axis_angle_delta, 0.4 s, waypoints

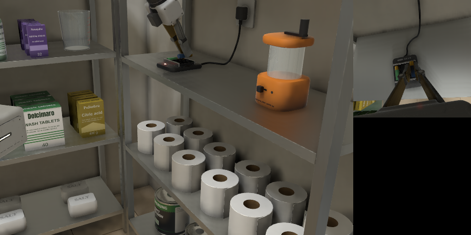R 359 700 62, 32 42 -85, 77 -64 -3, 13. Camera 643 -407 280, -25 90 -36, 96 27 1

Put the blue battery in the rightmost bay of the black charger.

position: 0.1 -0.1 -1.5; rotation: -0.04 0.03 1.00 0.4; gripper: 0.8
